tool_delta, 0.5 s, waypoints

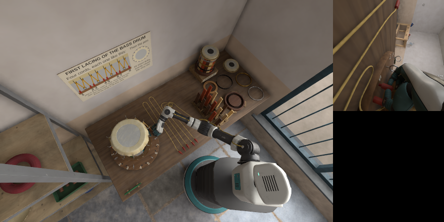R -76 1358 375, -82 53 -21, 25 0 -97, 2, tips 17 34 106, 18 57 108, 6 45 64, -10 43 56, -22 42 51. Base. Camera 1405, 3 92 38, 100 -3 0

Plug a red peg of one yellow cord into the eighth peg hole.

R505500504500500500498t503520488i504479486r500500500l501500500
